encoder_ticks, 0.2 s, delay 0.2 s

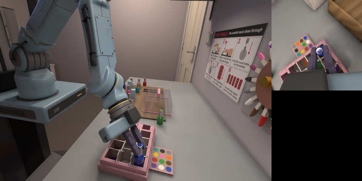R joints 12 43 -12 121 9 -32 20, 583 -224 86, 62 -35 -71, -50 -86 -1, 15. Torso joints 495. Base. Camera 604 -494 342, -14 92 -36, 98 18 6
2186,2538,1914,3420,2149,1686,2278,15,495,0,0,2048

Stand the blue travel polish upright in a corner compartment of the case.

2187,2559,1917,3419,2158,1661,2284,30,495,0,0,2048
